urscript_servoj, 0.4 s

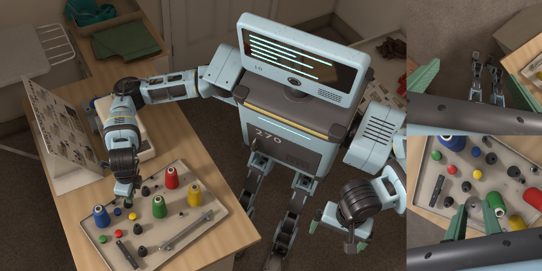R joints 82 62 -59 104 -101 99 -71, 468 -369 200, 1 0 -100, -95 -33 -1, 25. L joints -6 136 42 115 -49 79 -128, 388 254 406, 1 -1 -100, 7 -100 1, 110. Torso joints 469. Base. Camera 961 176 1430, -54 -30 -79, -50 87 1
servoj([1.4272, 1.0801, -1.0317, 1.8171, -1.7548, 1.7306, -1.2400]) # right
rq_move(197) # right
servoj([-0.1061, 2.3730, 0.7305, 2.0132, -0.8578, 1.3799, -2.2362]) # left
rq_move(0) # left
set_torso([0.469])
set_base([0.000, 0.000, 0.0000])

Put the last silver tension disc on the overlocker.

servoj([1.3630, 1.4286, -0.9589, 1.9809, -1.5984, 1.6742, -1.4785]) # right
rq_move(212) # right
set_base([0.000, 0.000, 0.0001])
